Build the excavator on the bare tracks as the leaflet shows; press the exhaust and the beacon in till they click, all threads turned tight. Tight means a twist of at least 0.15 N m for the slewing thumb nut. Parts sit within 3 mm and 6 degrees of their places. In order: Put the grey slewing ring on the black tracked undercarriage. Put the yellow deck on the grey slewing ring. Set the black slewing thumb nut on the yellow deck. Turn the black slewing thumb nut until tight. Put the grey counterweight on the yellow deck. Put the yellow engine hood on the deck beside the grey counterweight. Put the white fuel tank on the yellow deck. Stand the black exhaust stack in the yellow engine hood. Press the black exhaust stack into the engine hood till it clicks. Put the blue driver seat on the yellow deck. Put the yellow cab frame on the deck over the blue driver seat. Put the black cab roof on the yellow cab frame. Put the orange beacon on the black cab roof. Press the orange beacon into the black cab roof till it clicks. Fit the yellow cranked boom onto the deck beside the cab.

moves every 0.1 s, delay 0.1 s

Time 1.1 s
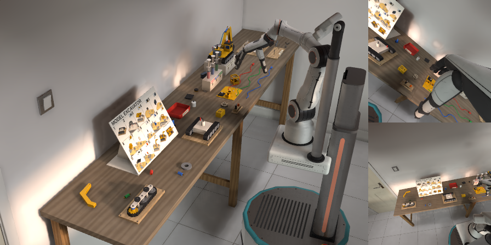C532 R596793871499600500407500537136t521485675i530648677m506649678r482650673l460647646e661728765

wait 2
Ri501500500m501500500r500485502l500497502
Ri503500500m502500500r501441491l502469509
Ri503500500m503500500r502417458l509424494
Rr503430425l510414454
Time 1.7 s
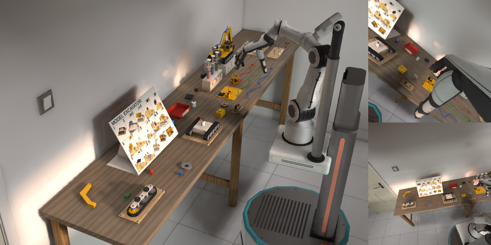C532 R596793871499600500407500537136t521485675i532648677m507649678r483607670l462626654e661728765

Rr502469435l506446436
Rl501487452
Rr501500491l499502479
R500500500i501498501r501500497l501502491
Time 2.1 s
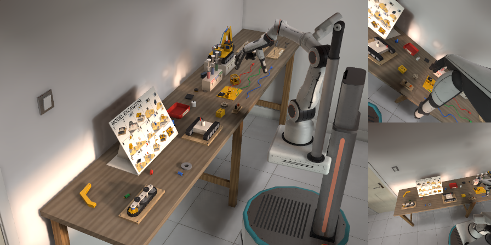C532 R596793871499600500407500537136t521484675i533648677m509649678r485557596l469555591e661728765

R500493500t500506501i501491501m500494500
R500482500t500511502i500486501m500488500
R499469498t500512501i500488500m500488500
R497458497t500513500i500490499m500488500
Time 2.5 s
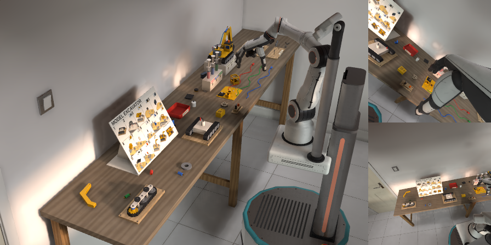C532 R596789871499600500407499537129t521490677i534638679m509643678r486557594l470556585e661728765

R494452494t500510500i500489500m500488500
R490450490t500511500i500488500m500488500
R485451484t500512500i500487500m500488500
R481456478t500510500i500488500m500488500
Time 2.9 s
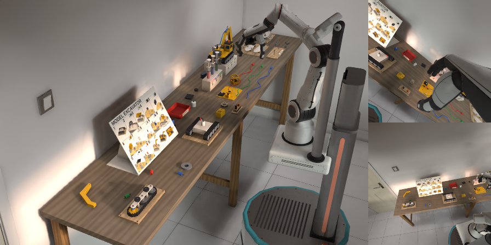C532 R592767867500600500407499537095t522507677i534622678m509625678r486557594l470556585e662728766

R475465472t500510500i500490500m500488500
R470473467t500509500i500495500m500490500
R467484463t500509500i500497500m500495500
R466492461500500501500t500503500i500497500m500498500
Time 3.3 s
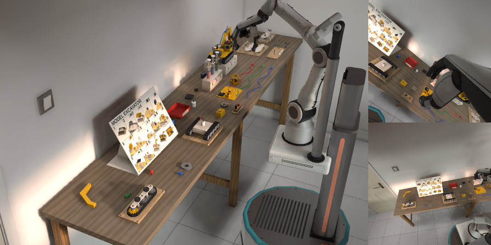C532 R581753854501600500407500537069t521520677i533610678m509611678r486557594l470556585e667728768

R464497460t501517498i499489499m500490498r500501497l500500497
R464499460t500500499i500499500m500499500r499500500l500499500
R465500461t500499500i500503500r500500501l500500501
R465500461t499493501r500500502
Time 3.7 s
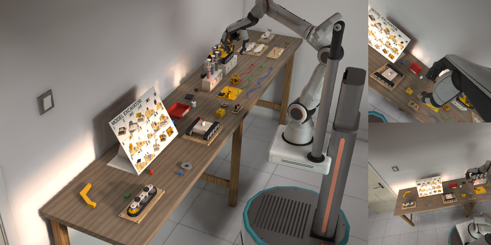C532 R565752837501600501407501537056t522528676i533605678m509606677r486557593l470555584e674729772

R465500459
R465500458
R467501457499499502500
R468501458
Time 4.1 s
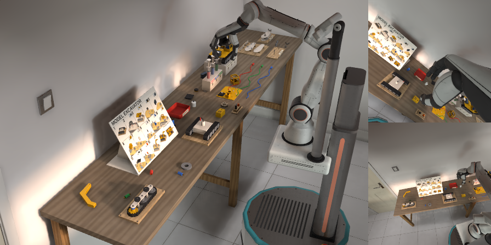C532 R550751819501600501407501537064t521524677i533609678m509609678r486557594l470556585e674728781

R469500457
R470500456
R471500456
R471500454
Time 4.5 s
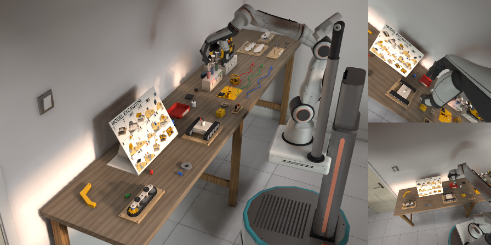C532 R536752799500600501407500537064t521524677i533609678m509609678r486557594l470556585e667726787

R473500455
R475500455
R476500453
R477499453
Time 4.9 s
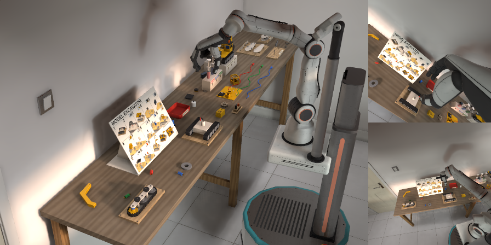C532 R525752779500600501407500537064t521524677i533609678m509609678r486557594l470556585e655725788

R478499453
R478500452
R480504453
R480509454
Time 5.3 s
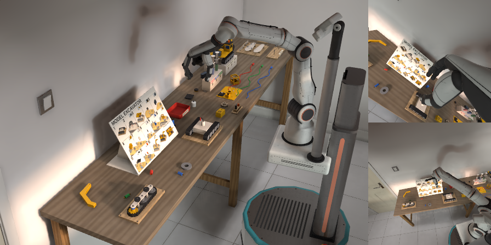C532 R514752757500600501407500537064t521524677i533609678m509609678r486557594l470556585e640726783

R482520459
R485532465
R489541472
R492545479
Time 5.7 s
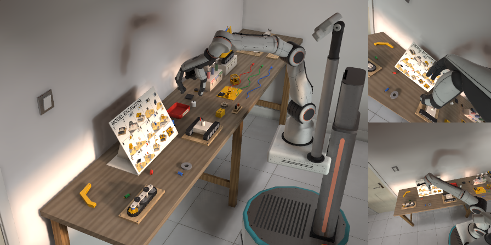C532 R507763739501600501407500537064t521524677i533609678m509609678r486557594l470556585e629729776

R494549484
R495552487
R496553490
R497553492
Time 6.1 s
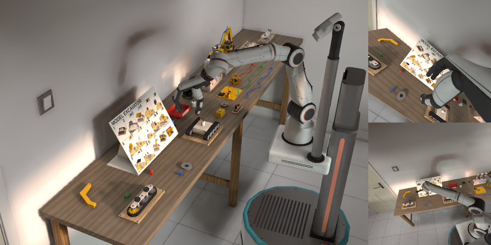C532 R504785732501600501407500537064t521524677i533609678m509609678r486557594l470556585e628730774

R498552494
R499554495
R499553497
R500553498
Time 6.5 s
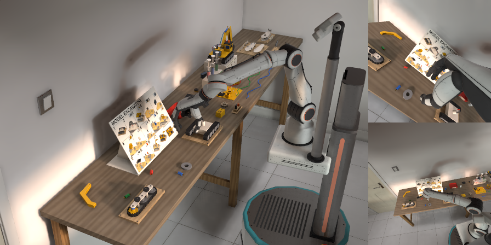C532 R502805729501600501407500537064t521524677i533609678m509609678r486557594l470556585e625731772

R500553498
R500554499
R501552500
R501552500
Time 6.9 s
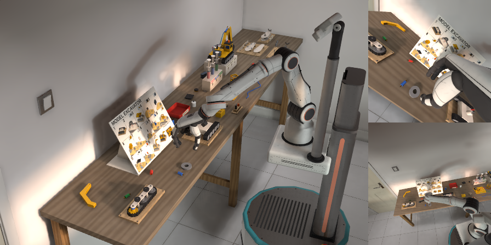C532 R501832727500600501407500537064t521524677i533609678m509609678r486557594l470556585e621733769

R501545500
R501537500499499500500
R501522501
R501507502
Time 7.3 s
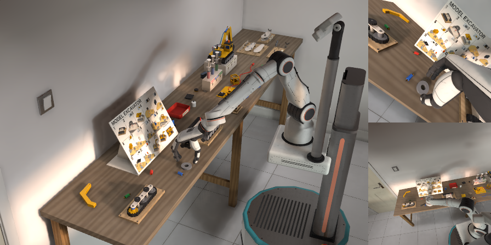C532 R501850727501600500407501536064t521524677i533609678m509609678r486557594l470556585e615737765

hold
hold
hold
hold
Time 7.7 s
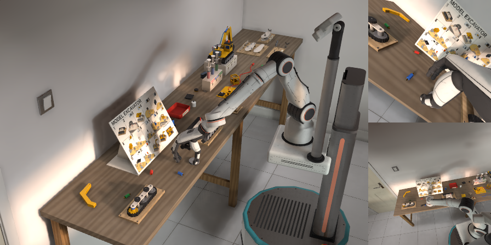C532 R501851727500600500407500536064t521524677i533609678m509609678r486557594l470556585e614737765

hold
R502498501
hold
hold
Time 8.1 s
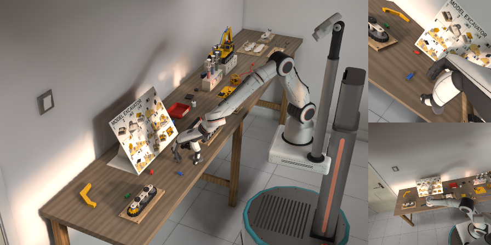C532 R502851727500600500407500537064t521524677i533609678m509609678r486557594l470556585e614737765

hold
R506498506
R512496513
R517493519
R522493523
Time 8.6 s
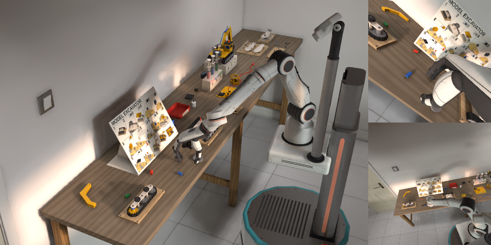C532 R504851730500600500407500536064t521524677i533609678m509609678r486557594l470556585e617736767

R525494526
R524497526
R519503520
R513509513
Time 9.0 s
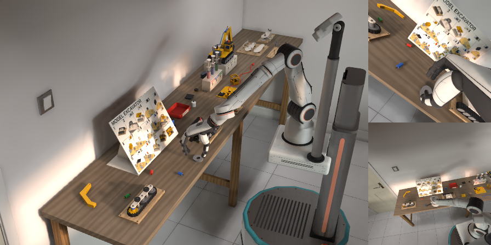C532 R513848740500600500407500536064t521524677i533609678m509609678r486557594l470556585e626730774

R507507507
hold
hold
hold
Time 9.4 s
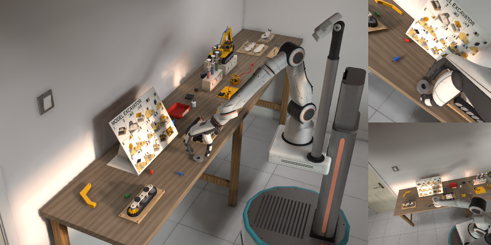C532 R517851744500600500407500537064t521524677i533609678m509609678r486557594l470556585e628730775

R499507500
R498514499
R499517500
R500515500
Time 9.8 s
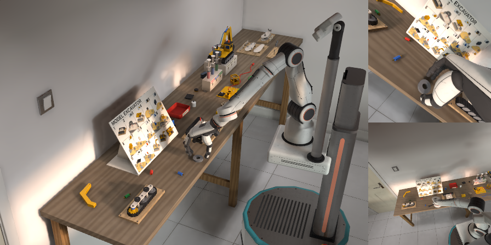C532 R516853744500600500407500537064t521524677i533609678m509609678r486557594l470556585e626730774

R501509501
hold
Rt501501500
Rm501500500
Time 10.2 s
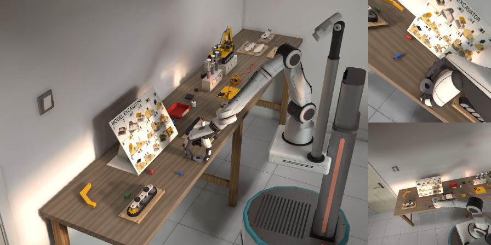C532 R516857743500600500407500536064t520523677i533609678m509609678r486557594l470556585e624731773

Rt501505500i501498500m501498500
R502503501t501506500i500495500m500495500
R501501501
R501501501i500495500m500496500
Rt501505500i500495500m500496500
Rt501505500m500496500
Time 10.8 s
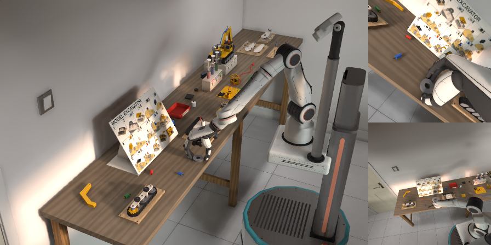C532 R516857743501600500407501536057t521526677i533605678m509604678r486557594l470556585e624731773

Rt501505500i500495500m500496500
Rt501506500i500495500m500496500
Rt501507499m500496500
Ri500495500m500496500
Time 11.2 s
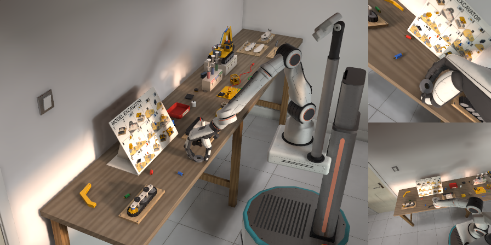C532 R516857743501600500407501536050t521527677i534598678m509599678r486557594l470556585e624731773

Rt500503499i500499500m500501500
R501499502t500506499i500498499m500499499r500500499l501500499
R501491503t501510499i499497499m500497499r500500496l501500496
R501482507t501512499i499495499m500495499
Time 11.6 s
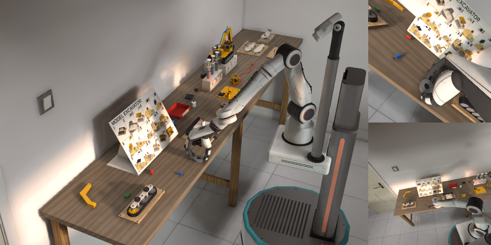C532 R516857743500600500407500537048t521529677i534597678m509598678r486557594l470556585e624731773

R503474518500501501500r500500496l501501496
R505472531500502500500t501511498i499494499m500494498r500500496l501501496
R507474540500502500500r500500496
R507477544500502500500r500501496l500501497
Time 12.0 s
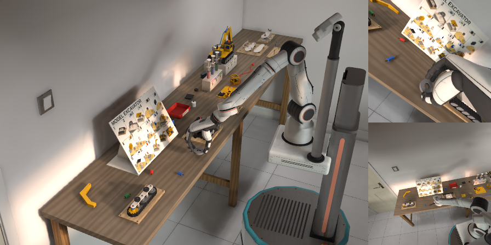C532 R517848751500600500407500538046t521531677i533597678m509598678r486557589l470557579e631728778

R507480546501502500500r500501496l500501497
R507480548501502499500
R508481548500502499500i500494499r499501496l500501497
R508481546500503500500
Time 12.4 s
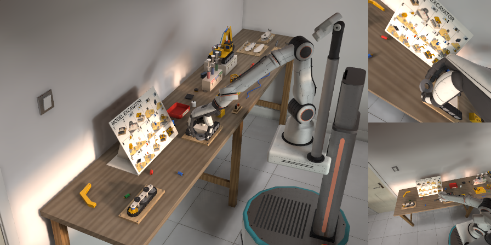C532 R520838771500600500408500540045t521530677i533597678m509597678r487558584l470558576e642726785

R508482547501503500500
R507483547r500502498l500501498
R507487546501502500500
R507493542
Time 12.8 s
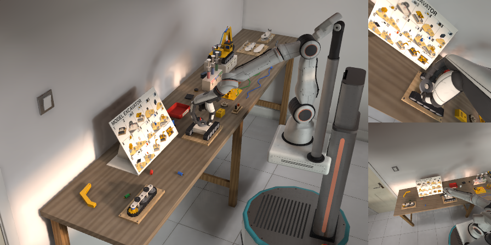C532 R523831791500600499410501543045t521530677i534597678m509597678r486559581l469559573e651725788

R505503531501502500500r499502499
R503510519
R502510508
hold
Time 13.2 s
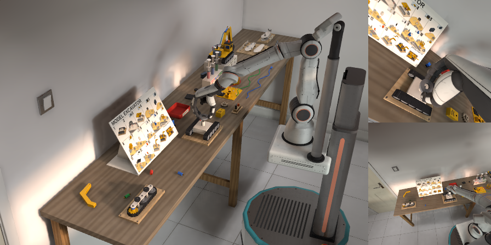C532 R525831805500600499411500545045t521530677i534597678m509597678r486561579l469560572e652725788

hold
hold
R500500500
R499502499
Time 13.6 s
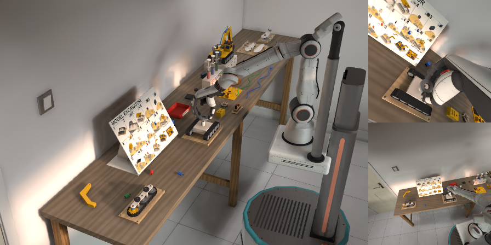C532 R525832805500600500411500545045t521530677i534597678m509597678r485561579l469560572e652725788

R499506499
R500509500
R501511500
R501512500
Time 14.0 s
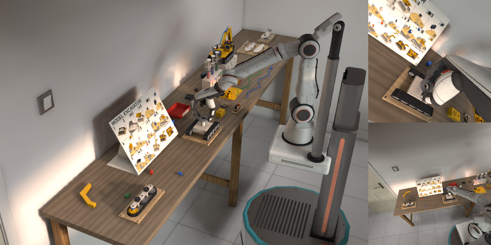C532 R525835805500600500411500545045t521530677i534597678m509597678r485561579l469560572e650725788

R501513500
R501513500
R501513500
R501510500
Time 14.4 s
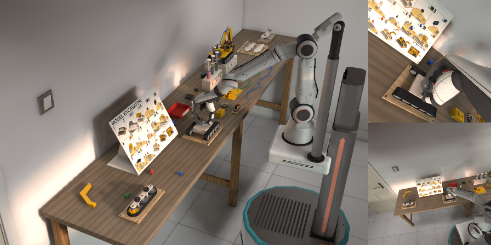C532 R524841805500600500411500545045t521531677i534597678m509598677r485561579l469560572e647725788

R502506500
hold
hold
Rt501508499i499495499m500496499
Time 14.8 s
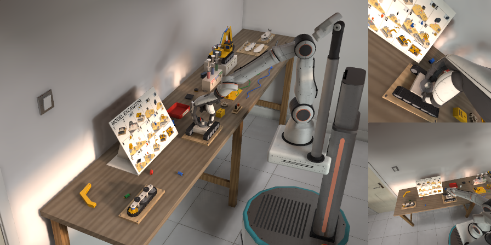C532 R524843805500600500411500545047t521530677i534597678m509598678r485561579l469560572e645725788

R501500500t500503500i500498500m500499500
Rt500499500i500501500m500501500
Rt500499500i500501500m500501500
Rt500498500i500502500m500502500
Rt500498500i500503500m500502500
Rt500495500i500508500m500506500r500499502l500499502
Rt501497500i500510500
Rt501500500i499509500r500497508l501497507
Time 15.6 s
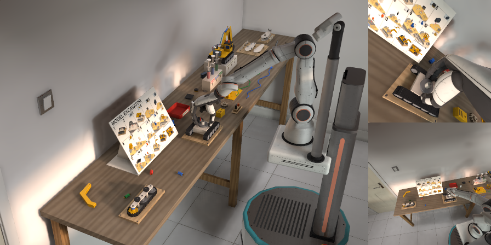C532 R524843805500600500411500545056t520526677i534603678m509604678r486560580l468559573e645725788

Rr500498505l502496506
Ri500499500r501496506l501498507
Ri500497500m500501500r501497505l501499505
R501497500r500498504l500501504
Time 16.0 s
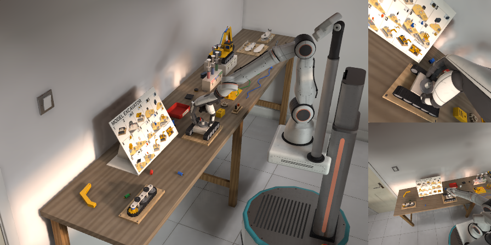C532 R524843805500600500411500545059t521527677i534608678m509605678r486556588l469555581e645725788

R501489500m499502500r500500503l501500503
R502480503m500501500
R507477516500501500500r500501502
R512479531500502500500m500499500
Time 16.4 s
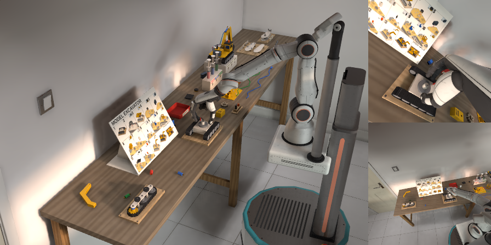C532 R525838806500600500411500545059t521527677i533607678m509607678r486556592l470555584e648725788

R517487542499503500500r499501502
R520495547500504500500
R520501548501504499500
R520503550501504499500
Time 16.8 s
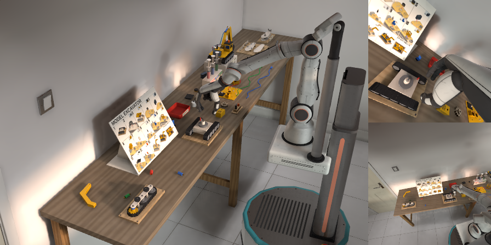C532 R532833824500600499413500549058t521527677i533607678m509606678r486556594l470555585e654725788

R520503549501505500500
R521504549501505500500
R521504550501505500500
R521504550501505499500
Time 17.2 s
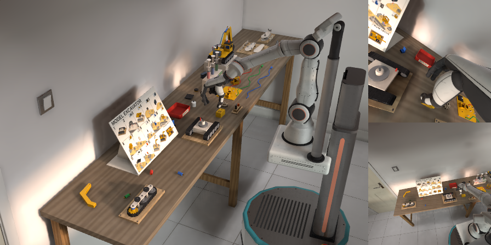C532 R541835845499600499416500555058t521527677i533607678m509606678r486557594l470555585e654725788

R521504550501505499500
R520504548502505499500
R520503550502506500500
R520503548501505500500
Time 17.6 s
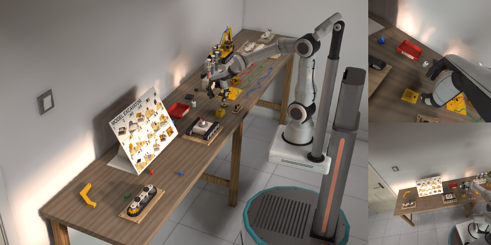C532 R548837864500600499420501560058t521527677i533607678m509606678r486557594l470555585e650725791

R521504549501505499500
R521504548501505499500
R520504548502505500500
R520504549502505500500
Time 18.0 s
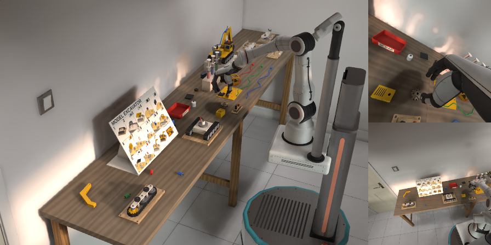C532 R558838888500600499425501567058t521527677i533607678m509606678r486557594l470555585e645726798

R520504548501505499500
R520505548501505499500
R519508546501504500500
R517512542501503500500
